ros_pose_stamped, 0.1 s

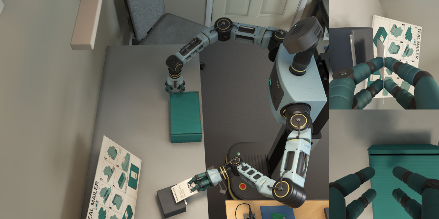R 576 -173 947, 0 1 -100, -100 -3 0, 24, tips 18 -20 131, 19 20 131, -19 20 131, -19 -20 131. L 496 378 952, 91 32 -25, 23 8 97, 0, tips 19 6 131, 19 -7 131, -19 -7 130, -19 7 131. Base. Camera 549 916 2409, 5 -55 -83, -100 -2 -5
right_pose: {position: {x: 0.5764, y: -0.1731, z: 0.9473}, orientation: {x: -0.717, y: 0.697, z: 0.002, w: 0.003}}
right_gripper: {position: 0.0236}
right_thumb: {thumb_x: 0.0182, thumb_y: -0.0202, thumb_z: 0.1306}
right_index: {index_x: 0.0186, index_y: 0.0196, index_z: 0.1309}
right_middle: {middle_x: -0.0186, middle_y: 0.0202, middle_z: 0.1312}
right_ring: {ring_x: -0.0186, ring_y: -0.0196, ring_z: 0.1307}
left_pose: {position: {x: 0.4956, y: 0.3781, z: 0.9525}, orientation: {x: 0.455, y: 0.646, z: 0.501, w: 0.354}}
left_gripper: {position: 0.0000}
left_thumb: {thumb_x: 0.0186, thumb_y: 0.0065, thumb_z: 0.1309}
left_index: {index_x: 0.0186, index_y: -0.0068, index_z: 0.1306}
left_middle: {middle_x: -0.0186, middle_y: -0.0069, middle_z: 0.1305}
left_ring: {ring_x: -0.0186, ring_y: 0.0068, ring_z: 0.1306}
base: {forward: 0.0000, left: 0.0000, turn_left: 0.000}

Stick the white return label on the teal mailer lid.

right_pose: {position: {x: 0.5767, y: -0.1732, z: 0.9472}, orientation: {x: -0.717, y: 0.697, z: 0.002, w: 0.003}}
right_gripper: {position: 0.0234}
right_thumb: {thumb_x: 0.0182, thumb_y: -0.0203, thumb_z: 0.1305}
right_index: {index_x: 0.0186, index_y: 0.0195, index_z: 0.1310}
right_middle: {middle_x: -0.0186, middle_y: 0.0204, middle_z: 0.1307}
right_ring: {ring_x: -0.0186, ring_y: -0.0208, ring_z: 0.1311}
left_pose: {position: {x: 0.4911, y: 0.3765, z: 0.9578}, orientation: {x: 0.454, y: 0.644, z: 0.502, w: 0.356}}
left_thumb: {thumb_x: 0.0186, thumb_y: 0.0046, thumb_z: 0.1296}
left_index: {index_x: 0.0186, index_y: -0.0028, index_z: 0.1288}
left_middle: {middle_x: -0.0186, middle_y: -0.0037, middle_z: 0.1286}
left_ring: {ring_x: -0.0186, ring_y: 0.0036, ring_z: 0.1294}
base: {forward: 0.0000, left: 0.0001, turn_left: 0.000}
